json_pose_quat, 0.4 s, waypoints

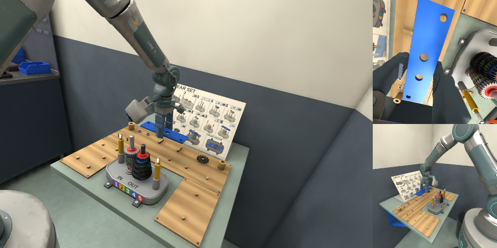R 509 -287 122, 1 -1 -100, -93 37 -1, 55. Base. Camera -104 -390 503, 89 0 -45, 8 -98 16
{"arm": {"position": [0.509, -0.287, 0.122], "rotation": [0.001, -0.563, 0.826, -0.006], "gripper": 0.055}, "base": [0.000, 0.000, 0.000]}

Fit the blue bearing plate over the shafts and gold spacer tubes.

{"arm": {"position": [0.375, -0.244, 0.213], "rotation": [-0.003, -0.563, 0.826, -0.003], "gripper": 0.044}}
